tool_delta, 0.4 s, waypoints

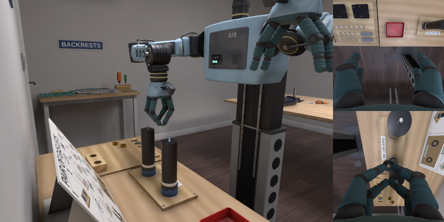R -25 192 749, 0 100 1, -86 1 -52, 8, tips 18 -11 131, 19 13 132, -19 6 130, -19 -5 130. L 242 4 447, 0 100 0, -51 0 86, 112, tips 19 66 131, 19 -66 131, -19 -66 131, -19 66 131. Base. Camera 416, 0 21 98, 100 0 0

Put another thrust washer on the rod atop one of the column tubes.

R564522508499501500492t500513494i500480491m500486493r500513493 L500500500500500500500 B500500500
